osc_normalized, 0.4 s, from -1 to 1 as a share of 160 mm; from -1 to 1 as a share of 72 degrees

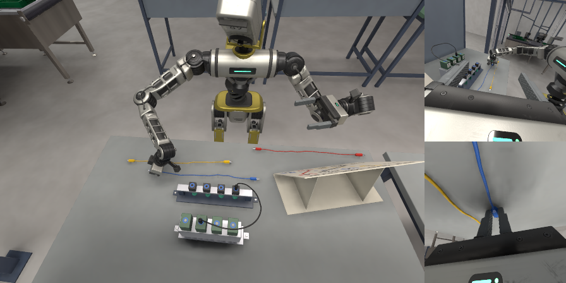R 468 -408 18, 0 -53 -85, 100 -1 0, 15. L 365 223 335, 20 -98 -7, -98 -20 -1, 110. Base. Camera 885 -36 842, -59 -10 -80, -10 99 -5

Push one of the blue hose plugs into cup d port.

[0.044, 0.092, 0.328, 0.034, -0.049, -0.013, 1.00, 0.000, 0.000, 0.000, 0.000, 0.000, 0.000, -1.00, 0.000, 0.000, 0.000]
